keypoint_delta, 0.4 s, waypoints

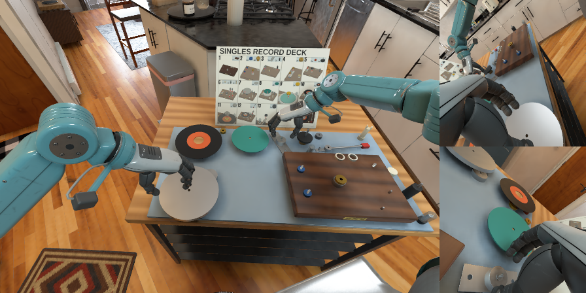R 231 497 500, 0 100 -1, -98 0 21, 49, tips 15 15 125, 24 78 126, 6 78 126. L -112 388 222, -1 100 1, -93 -1 -38, 50, tips 15 -15 124, 24 -80 125, 6 -79 125. Base. Head -18 49. Camera 561, 0 75 66, 100 0 0

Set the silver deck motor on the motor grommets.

R501522502504501499496501503t500501500i500499500m500498500 L500500500505500502496500498t500500500i500500500m500500500 B500500500
